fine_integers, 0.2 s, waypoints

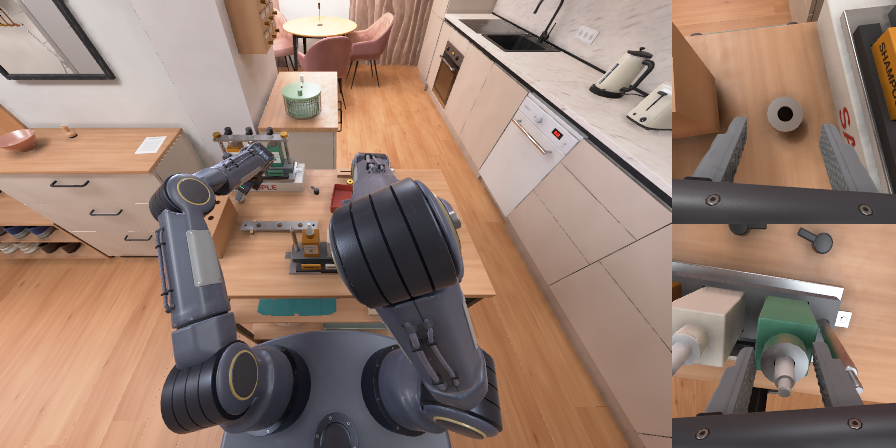R 431 -72 149, 0 0 -100, 24 -97 0, 45. L 677 366 63, 13 56 -82, 97 -23 0, 58. Base. Head 0 53. Camera 48 1 683, 60 0 -80, 0 -100 0
43060,-7232,14853,31174,3810,12,4477,67684,36559,6307,-21079,-16675,-6629,5771,0,0,0,-6,9189

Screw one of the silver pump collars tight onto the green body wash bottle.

43032,-7273,14876,30267,8376,-5,76,67697,36482,6338,-21039,-16758,-6638,5771,-10,-16,1,17,9180
